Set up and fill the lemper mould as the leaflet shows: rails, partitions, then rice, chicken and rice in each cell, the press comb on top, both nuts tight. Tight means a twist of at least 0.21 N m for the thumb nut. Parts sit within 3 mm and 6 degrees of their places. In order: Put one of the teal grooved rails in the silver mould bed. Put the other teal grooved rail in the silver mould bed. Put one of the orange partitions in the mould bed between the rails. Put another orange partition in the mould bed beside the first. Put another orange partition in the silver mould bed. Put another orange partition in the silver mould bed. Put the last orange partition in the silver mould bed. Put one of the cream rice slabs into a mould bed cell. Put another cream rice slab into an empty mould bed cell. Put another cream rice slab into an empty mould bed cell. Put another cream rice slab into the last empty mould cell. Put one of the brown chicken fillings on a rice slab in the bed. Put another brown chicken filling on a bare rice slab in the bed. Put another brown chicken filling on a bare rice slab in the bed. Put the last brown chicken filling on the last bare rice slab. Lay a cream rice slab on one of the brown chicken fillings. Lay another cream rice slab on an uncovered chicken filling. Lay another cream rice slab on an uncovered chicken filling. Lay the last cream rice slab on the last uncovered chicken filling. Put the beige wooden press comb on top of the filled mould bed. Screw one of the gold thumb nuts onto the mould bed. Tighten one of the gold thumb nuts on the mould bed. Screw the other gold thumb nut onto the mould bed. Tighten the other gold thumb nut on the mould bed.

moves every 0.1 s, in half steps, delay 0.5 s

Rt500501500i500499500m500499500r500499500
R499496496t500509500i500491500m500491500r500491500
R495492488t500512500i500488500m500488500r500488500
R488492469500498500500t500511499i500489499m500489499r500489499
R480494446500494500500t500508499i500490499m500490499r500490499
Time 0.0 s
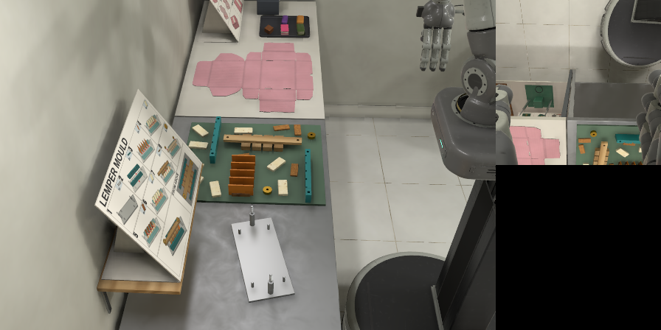C543 R645736637500600500491500400152t500408676i530590678m500590678r470590678e623601567

R471496423500478500500t500507500i500489500m500489500r500489500
R461498399500456500500t500507500i500488500m500488500r500488500
R456498387500436500500t500507500i500488500m500488500r500488500
R455498383498422499500t500507500i500488500m500488500r500488500
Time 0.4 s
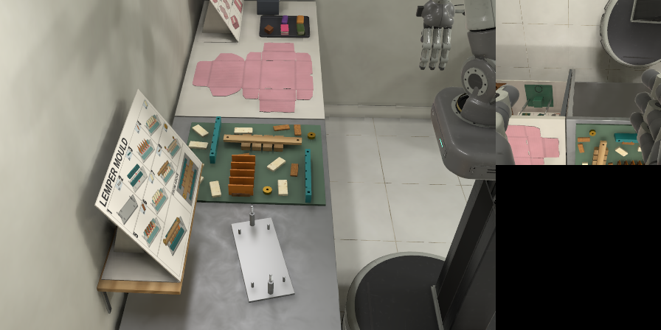C543 R644735634500600500492500400137t500419676i530578678m500578678r470578678e624599564

R445498409498414499500t500508499i500488500m500488500r500488500
R427498449498408499500t500508499i500488500m500488500r500488500
R412500474498404499500t500509499i500488500m500488500r500488500
R405502474498402499500t500510500i500488500m500488500r500488500
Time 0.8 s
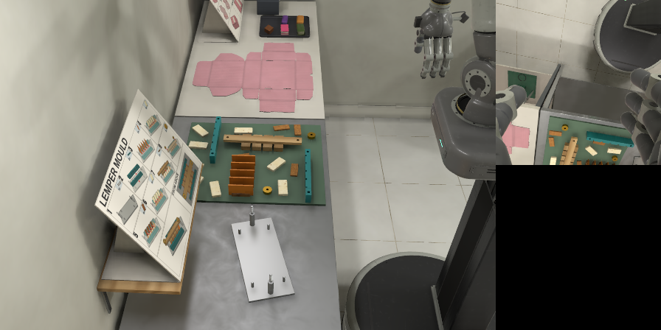C543 R636735613500600501523501403115t500426676i530565678m500565678r470565678e629592547

R404500466498404499500t500511500i500488500m500488500r500488500
R404498457498404501500t500511500i500488500m500488500r500488500
R404498449499404502500t500511500i500488500m500488500r500488500
R405500439499404502500t500512500i500488500m500488500r500488500
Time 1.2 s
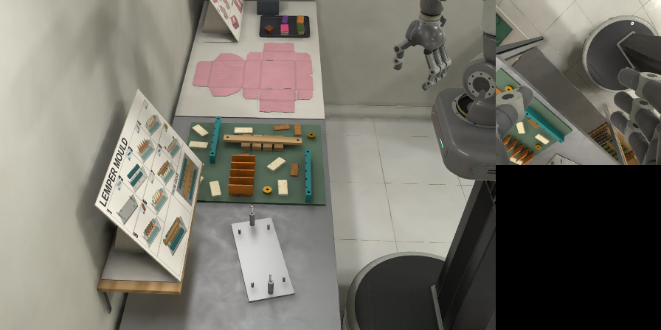C543 R618734599500600501586500448090t500436676i530549678m500549678r470549678e632589537

R406500429498404501500t500512500i500495500m500495500r500495500
R409500419498404501500t500512500i500495500m500495500r500495500
R415500413499404502500t500512500
R422500404499404502500t500512500
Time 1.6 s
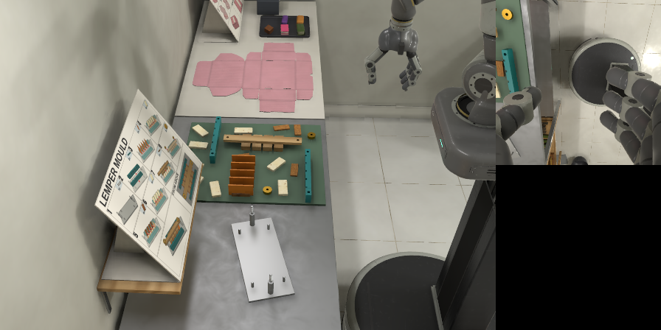C543 R597734589501600501598499520064t500448676i530535678m500535678r470535678e629589535

R430498396498406501500t500503500i500498500m500498500r500498500
R437498390498406501500t500510498i500494499m500494499r500494499
R448500387498408501500t500502500i500499500m500499500r500499500
R460500382498408501500t500510498i500496499m500496499r500496499
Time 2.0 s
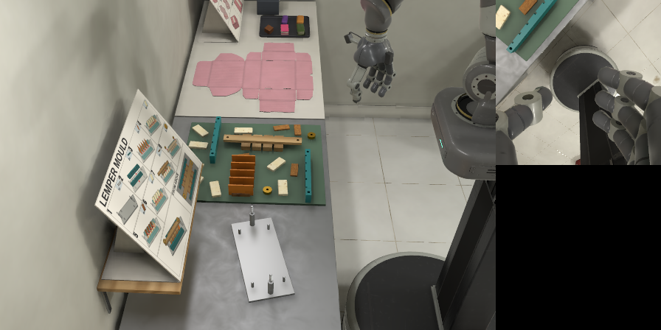C543 R580734573501600501565499576047t500460676i530530678m500530678r470530678e626589531

R469500378498410501500t500501501i500503501m500503501r500503501
R476500376498410501500i500503500m500503500r500503500
R487502375498410499500
R497502374498412499500
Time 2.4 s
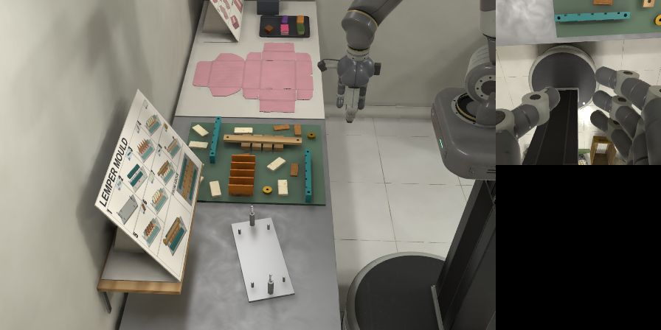C543 R566734549500600501498499600034t500468675i530526678m500526678r470526678e624589527

R507500375498412499500
R518500376496412499500e495500488
R529502379496412499500
R536502384498414499500
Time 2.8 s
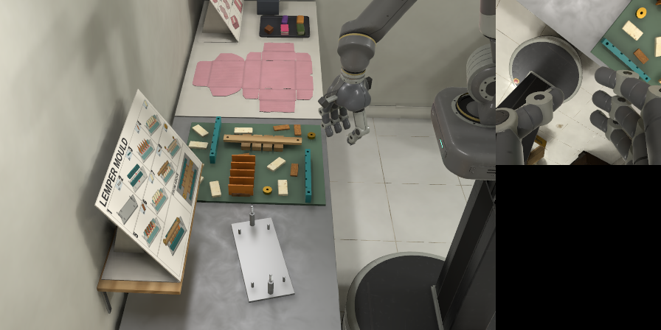C543 R560734522500600501434499575035t500470676i530528678m500528678r470528678e623589522

R548504385498412499500
R558506388498412499500
R554508401496426499500
R545510419496446499500
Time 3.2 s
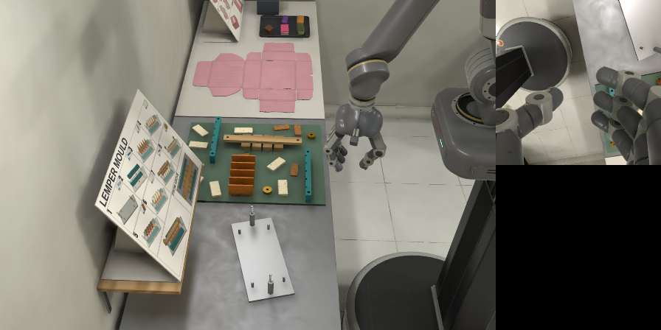C543 R564735495500600501401500516036t500469676i530529678m500529678r470529678e621589518

R524510440498468499500
R502510459
R492508477499498498500
hold
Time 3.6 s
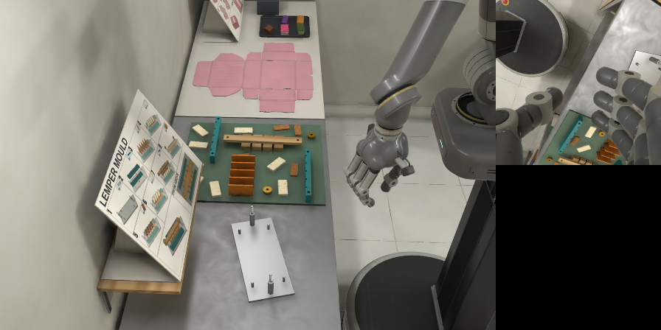C543 R576736468499600501414500449036t500469676i530529678m500529678r470529678e620590513

hold
hold
R500500500
B500500498
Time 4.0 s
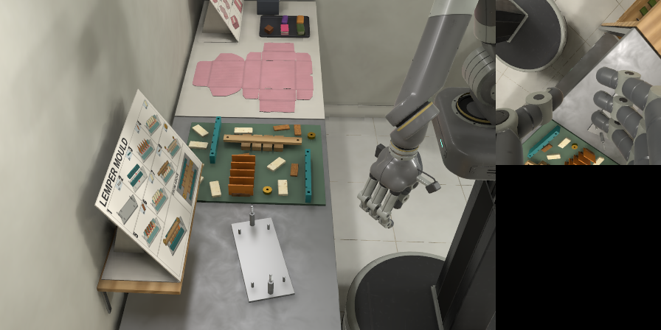C543 R577738460500600501419501441036t500469676i530529678m500529678r470529678e614591510

B500500493
B500500486
B500500480
B500500473
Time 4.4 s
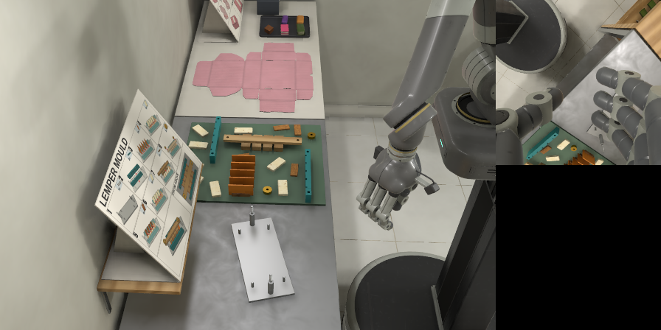C543 R577738460500600500419500441036t500469676i530529678m500529678r470529678e613592510

B500500466
R499500502 B500500460
B500500455
B500500449
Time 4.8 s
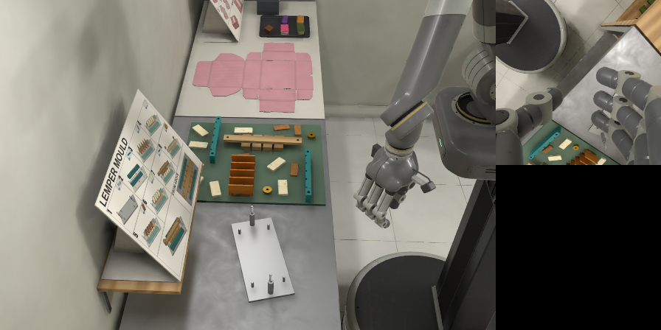C543 R575738464500600500417500444036t500469676i530529678m500529678r470529678e613592512

B500500444
B500500439
B500500434
B500500430
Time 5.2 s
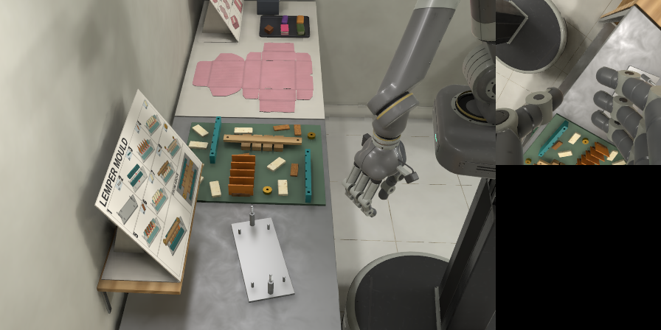C543 R569738474500600500411500454036t500469676i530529678m500529678r470529678e613592517

R499500502 B500500427
B500500424
B500500421
B500500419
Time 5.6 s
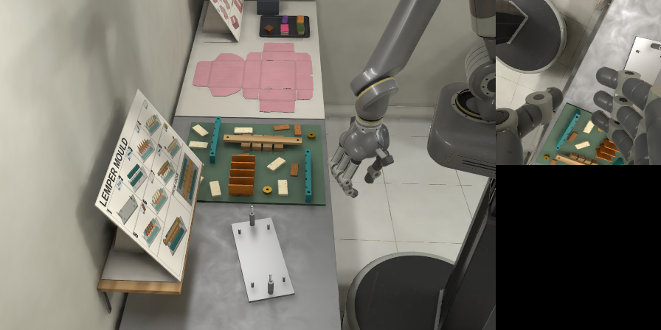C543 R563738491500600500404500471036t500469676i530529678m500529678r470529678e613592526

B500500418
B500500417
B500500417
B500500416
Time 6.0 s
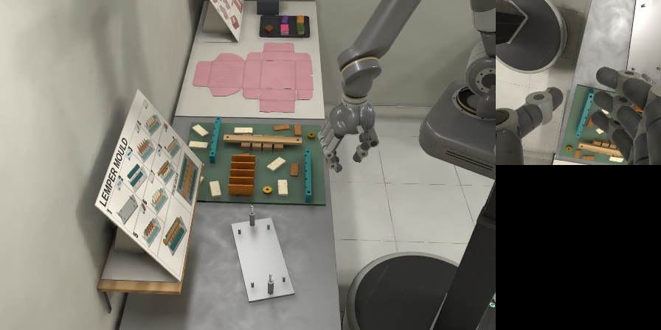C543 R559738517500600500400500498036t500469676i530529678m500529678r470529678e616592536

B500500417
B500500418
B500500420
B500500422
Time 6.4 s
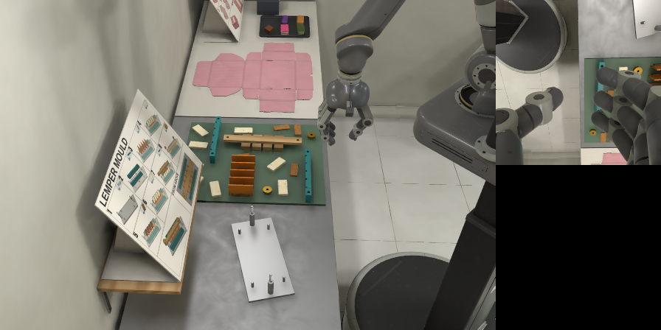C543 R561738539500600500402500520036t500469676i530529678m500529678r470529678e622592546

B500500425
B500500429
B500500433
B500500437
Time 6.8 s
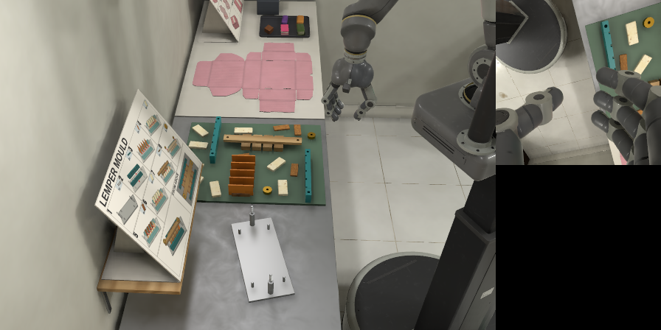C543 R571738566500600500411500546036t500469676i530529678m500529678r470529678e631592554

B500500441
B500500447
B500500452
B500500457
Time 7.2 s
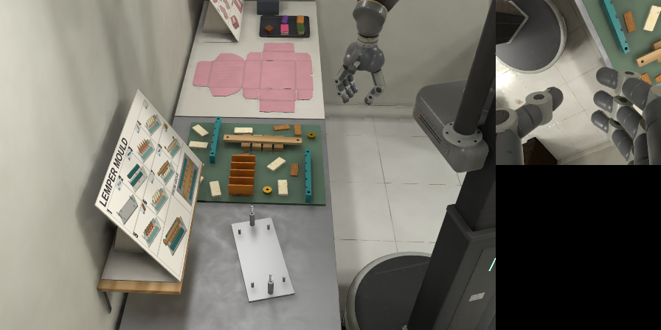C543 R582738581500600500422500562036t500469676i530529678m500529678r470529678e639592559

B500500464
R499498498 B500500470
B500500477
B500500483
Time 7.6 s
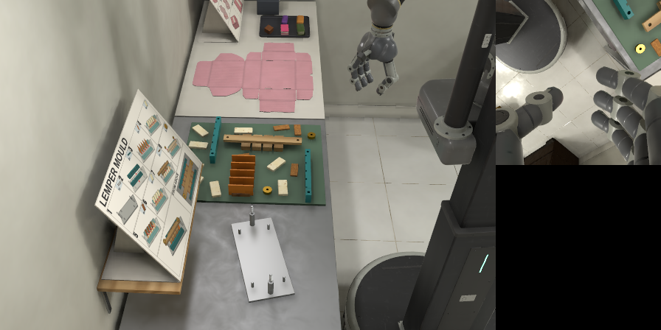C543 R593738593500600500433500574036t500469676i530529678m500529678r470529678e647592562

B500500490
hold
B502500506
B506500516
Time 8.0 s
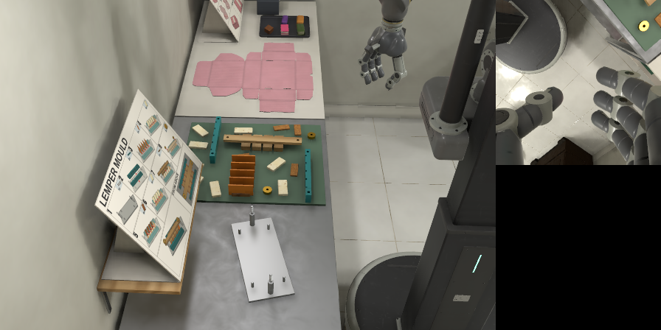C543 R601738599500600500441500580036t500469676i530529678m500529678r470529678e651592563

B510500527
R498502501 B514500537
B517501546
B520501555
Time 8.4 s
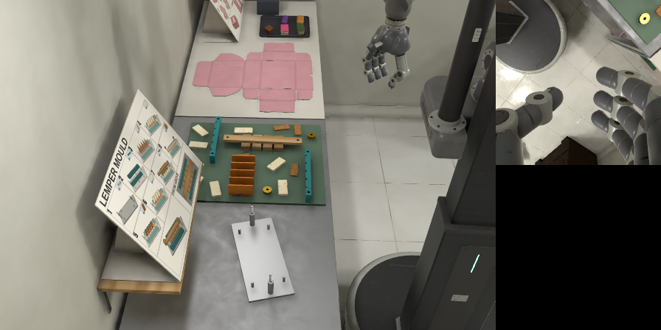C543 R602738600500600500442500581036t500469676i530529678m500529678r470529678e651592563

B523501561
B525502567
R500500500 B527502573
B529502575
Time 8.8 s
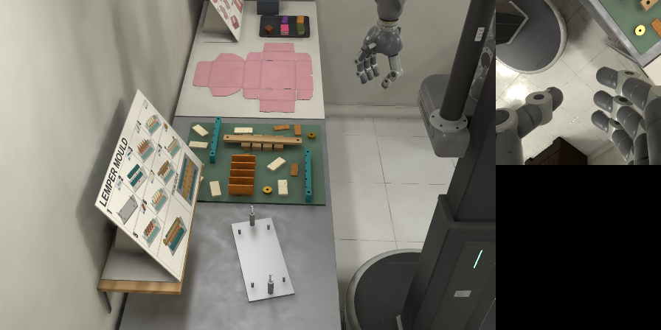C543 R594738599500600500433500574036t500469676i530529678m500529678r470529678e647592568

B530502577
B530502578
B529502578
B528502576
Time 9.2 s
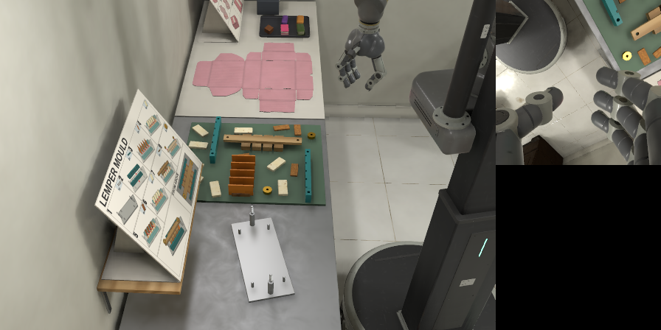C543 R578738595500600500420500559036t500469676i530529678m500529678r470529678e637592575

B527502573
B526502567
B523502561
B520501553
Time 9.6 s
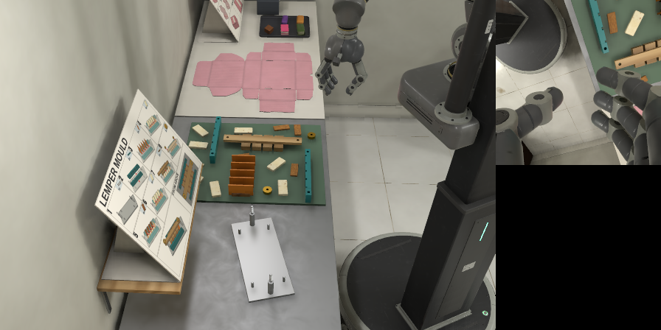C543 R562738587500600500408500539036t500469676i530529678m500529678r470529678e623592582

B517501545
B514501537
B511501528
B507501517
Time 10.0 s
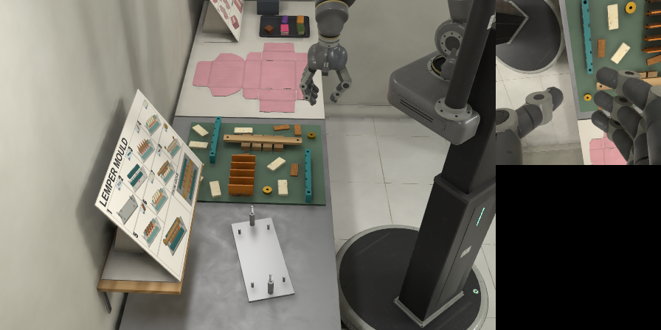C543 R550738576500600500402500518036t500469676i530529678m500529678r470529678e611592584

R501498502
hold
hold
hold
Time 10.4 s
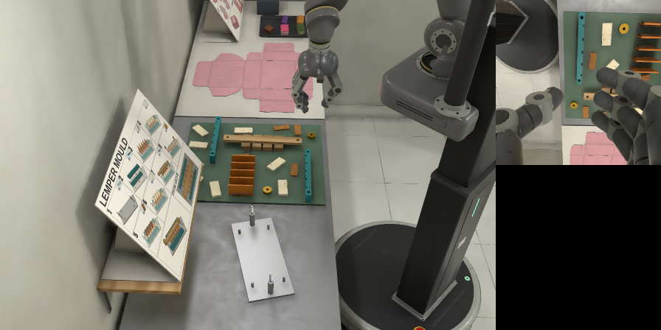C543 R544738570500600500400500507036t500469676i530529678m500529678r470529678e604592585

hold
R500502500 B500500500
R500510500e500510500
R500520500e502520499
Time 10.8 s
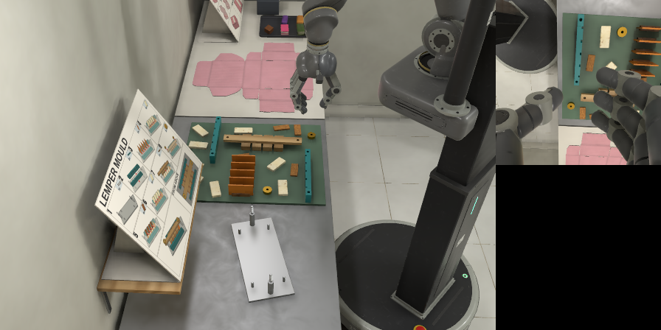C543 R544738569500600500400500506036t500469676i530529678m500529678r470529678e603592585

R500530500e502530499
R500538500e500538500
R500548500e495544503
R500552500e491546504
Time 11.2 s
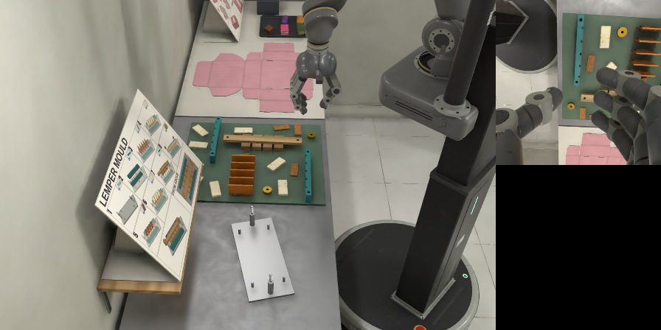C543 R543739569500600500400500506036t500469676i530529678m500529678r470529678e603592585

R500546500e496542501
R500540500e502540501
R502542501e500542500
R502540501e502540501
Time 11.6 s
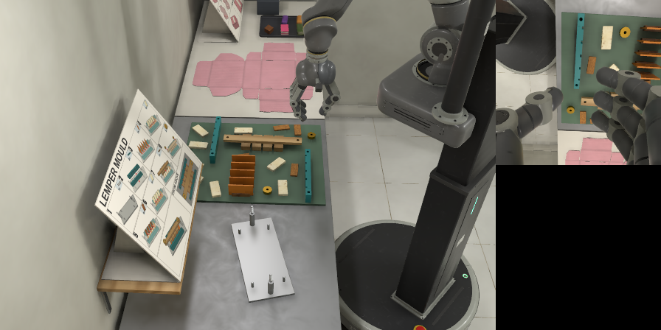C543 R543749569500600500400500506036t500469676i530529678m500529678r470529678e602601585

R500540500e500540500
R500542500e498540499
R500540500e500540500
R500538500e502540501
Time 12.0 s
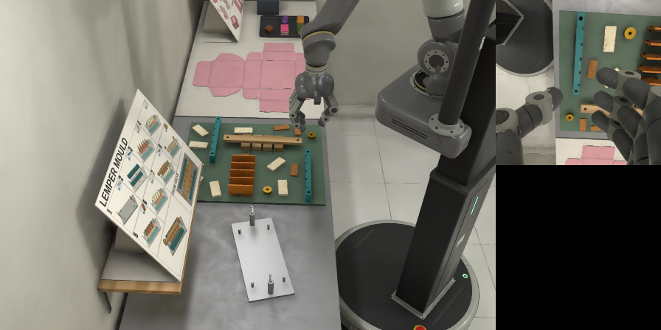C543 R543757569500600500400500506036t500469676i530529678m500529678r470529678e601610585

R500536500e504540499
R500542500e500542500
R500542500e500542500
R500540500e502540499
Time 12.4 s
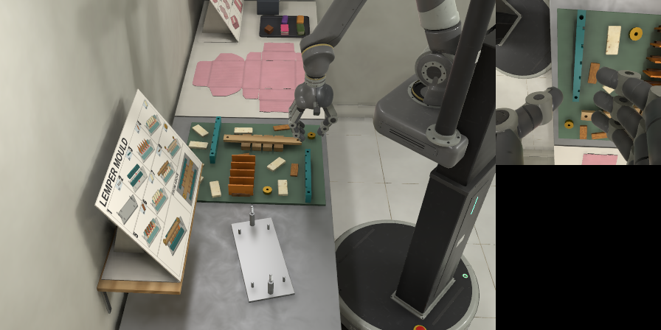C543 R543766569500600500400500506036t500469676i530529678m500529678r470529678e601619585

R502540501e502540499
R502542501e500540500
R500540500e500540500
R500540500e500540500
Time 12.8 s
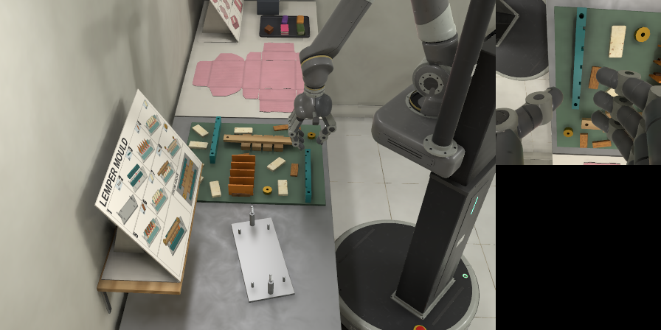C543 R543775569500600500400500506036t500469676i530529678m500529678r470529678e601628585

R500534500e504538499
R500526500e512536495
R500516500e510524495
hold
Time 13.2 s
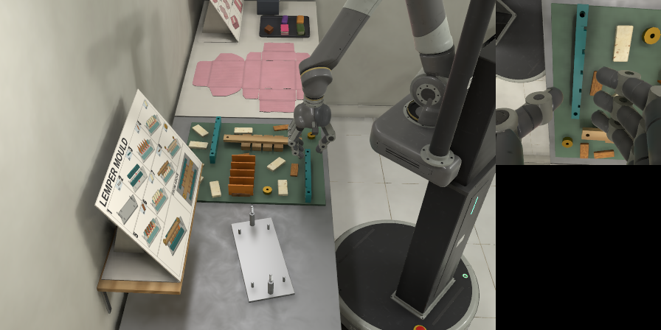C543 R543786569500600500400500506036t500469676i530529678m500529678r470529678e602637585

hold
hold
hold
hold
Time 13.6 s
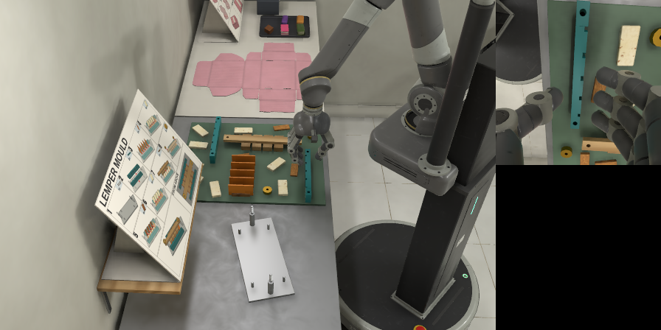C543 R543790569500600500400500506036t500469676i530529678m500529678r470529678e603644584

R500494500
R500490500
R502510501
R501534502500502500500
R499538502
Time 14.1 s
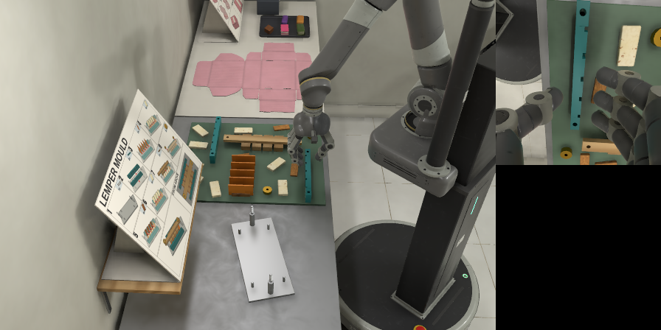C543 R543790569500600500400500506036t500469676i530529678m500529678r470529678e603644585

R500526500
R501512498
hold
hold
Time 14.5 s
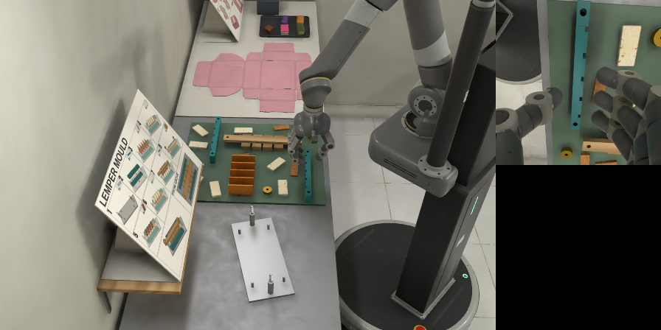C543 R544793569500600500400500506036t500469676i530529678m500529678r470529678e601645585

hold
R501518502
R500538500
R500546500
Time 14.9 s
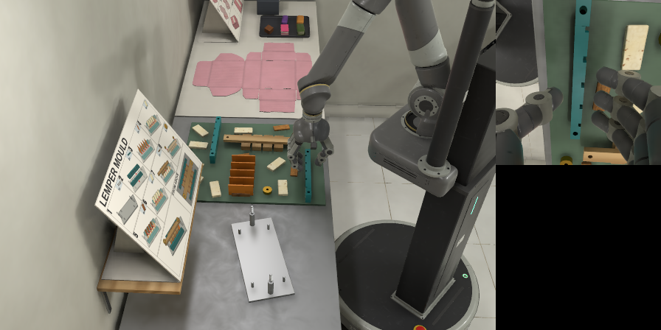C543 R543796569500600500400500507036t500469676i530529678m500529678r470529678e598647587

R500542500
R502532501
R500522500
R500512500
hold
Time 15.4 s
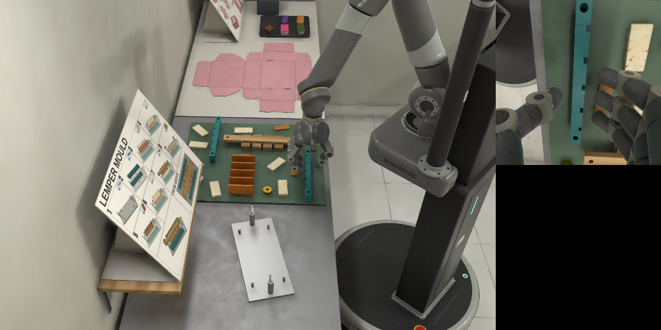C543 R543802569501600500400501507036t500469676i530529678m500529678r470529678e591650588

hold
hold
Rt500505500i500496500m500496500r500496500
hold
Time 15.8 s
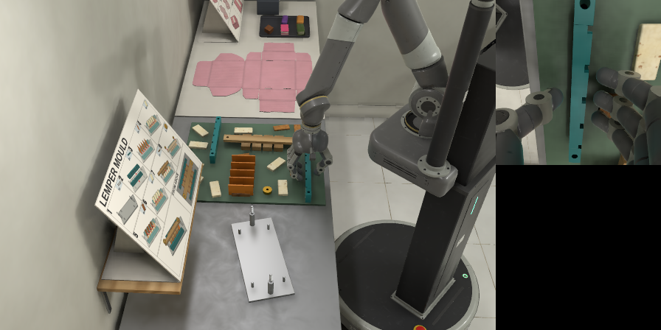C543 R543808569501600500400501507036t500469676i530529678m500529678r470529678e586652588

Rt500505499i500496500m500496500r500496500
Rt500505500i500496500m500496500r500496500
Rt500505500i500496500m500496500r500496500
Ri500496500m500496500r500496500
Rt500505500i500496500m500496500r500496500
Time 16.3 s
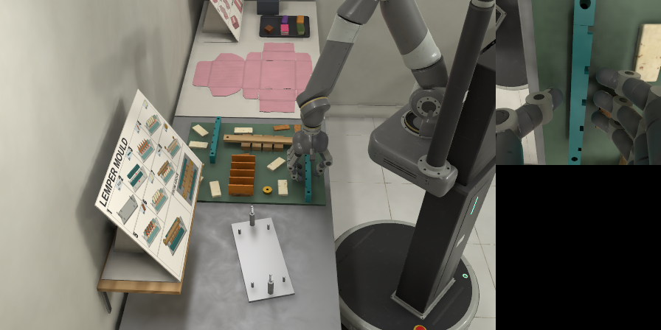C543 R544808569500600500400500507033t500471676i530527678m500527678r470527678e586652588

Rt500505500i500496500m500496500r500496500
Rt500505500i500496500m500496500r500496500
Rt500499500i500496500m500496500r500496500
Rt500499500i500501500m500499500r500499500
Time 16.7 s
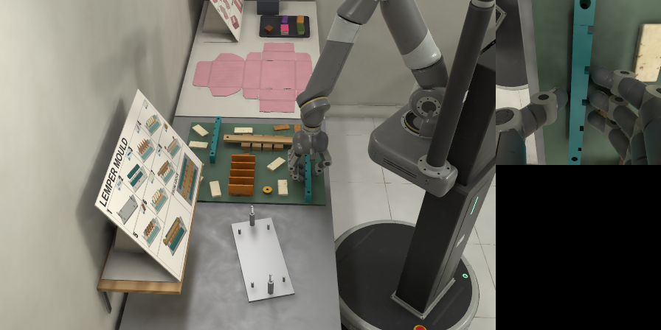C543 R544808569500600500400500507023t500477676i530523678m500523678r470523678e586652588

Rt500508497i500497499m500498499r500498499
Rt500516494i500495498m500495498r500495498
Rt500521491i500491497m500492497r500492497
Ri500490497m500491497r500491497
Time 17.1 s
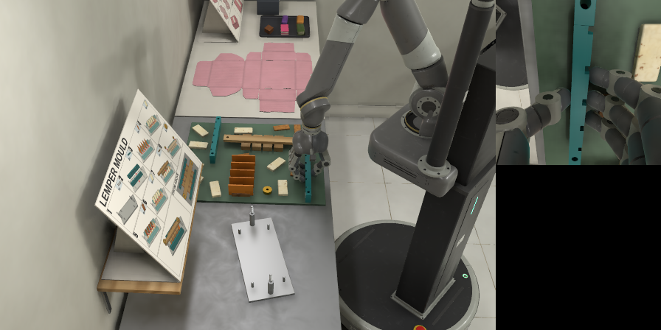C543 R544808569500600500400500507015t500480676i530519678m500519678r470519678e586652588

R500498500m500490496r500490496
R500492500t500517493
R500482500i500489496
R495474488
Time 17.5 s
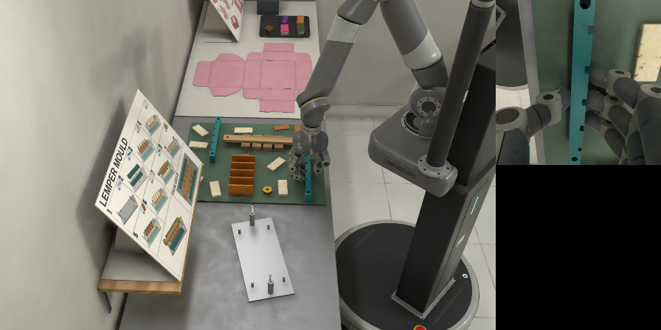C543 R544808569500600500400500507013t500482675i530519678m500518678r470518678e586652588

R487470467
R476474439500498500500
R468482411500494500500
R460488394500490500500
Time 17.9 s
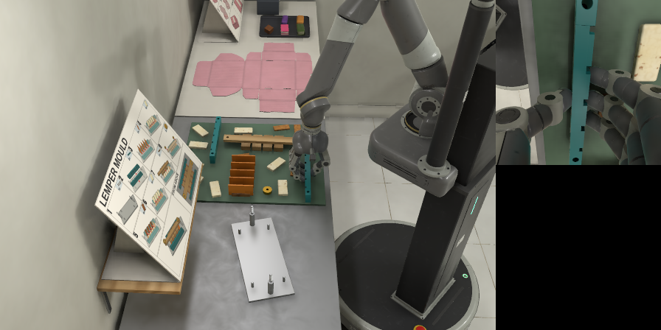C543 R544807569500600500400500507012t500483675i530519678m500518678r470518678e588651588

R457492390500488500500
R458496388500488500500
R458498388499486502500e451530463
R458498388499486502500
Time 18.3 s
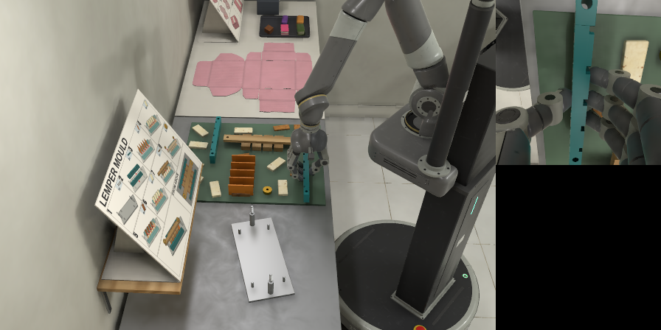C543 R540802560500600500400500506012t500483675i530518678m500518678r470518678e588651583

R457498390498486501500
R457500390498486501500
R457500390500488500500
R463502398500490500500
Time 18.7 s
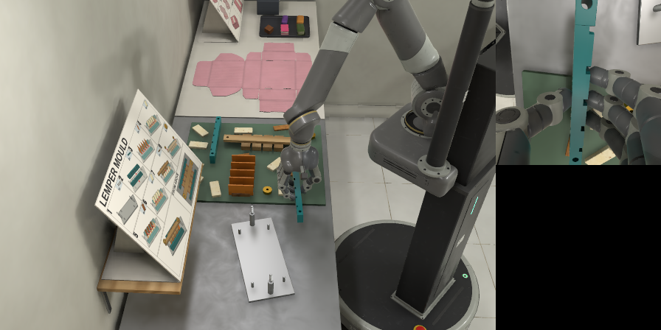C543 R530800535500600501400500497012t500483675i530518678m500518678r470518678e577656574

R470502412498492501500
R475502434
R482502455499498502500
R489502474
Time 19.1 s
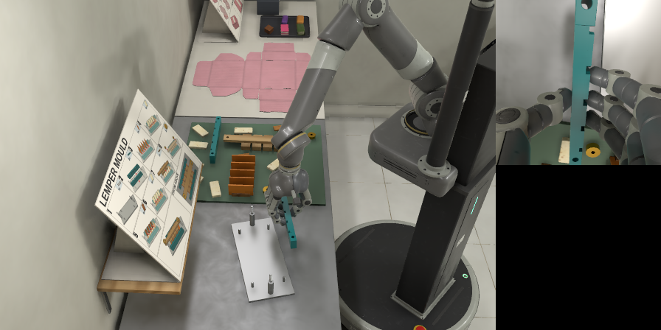C543 R521800511500600500401500486012t500483675i530518678m500518678r470518678e567665563

hold
hold
hold
hold
